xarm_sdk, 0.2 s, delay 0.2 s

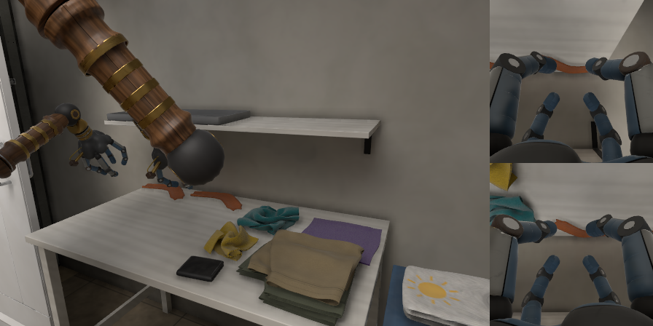R 625 -131 207, 57 0 -82, 58 71 40, 64, tips 0 -42 179, 42 0 179, 0 41 179, -42 0 179. L 637 249 208, 57 0 -82, -58 71 -40, 64, tips 0 42 179, 42 -1 179, 0 -42 179, -42 0 179. Base. Camera -270 -843 545, 86 45 -25, 46 -89 -3
right.set_servo_cartesian([624.6, -131.1, 206.8, 153.7, 23.7, 129.4])
right.set_gripper_position(280)
right.move_thumb(0.0, -42.4, 179.1)
right.move_index(41.8, 0.3, 178.5)
right.move_middle(-0.4, 41.5, 179.0)
right.move_ring(-41.7, 0.0, 179.2)
left.set_servo_cartesian([637.2, 249.5, 207.8, -153.8, 23.9, -129.7])
left.set_gripper_position(279)
left.move_thumb(0.0, 41.8, 179.0)
left.move_index(42.3, -0.6, 179.2)
left.move_middle(-0.1, -42.0, 179.0)
left.move_ring(-42.1, 0.2, 178.6)
base.move(0.0, 0.0, 0.0)

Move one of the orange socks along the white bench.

right.set_servo_cartesian([624.5, -130.7, 167.9, 153.7, 23.7, 129.4])
right.set_gripper_position(278)
right.move_thumb(0.0, -43.0, 179.5)
right.move_index(42.6, 0.6, 179.1)
right.move_middle(-0.4, 41.4, 179.0)
right.move_ring(-41.3, -0.1, 179.2)
left.set_servo_cartesian([637.9, 249.7, 168.2, -153.8, 23.9, -129.7])
left.set_gripper_position(278)
left.move_thumb(0.0, 41.6, 178.9)
left.move_index(42.8, -0.7, 179.3)
left.move_middle(-0.2, -41.9, 179.0)
left.move_ring(-42.2, 0.4, 178.2)
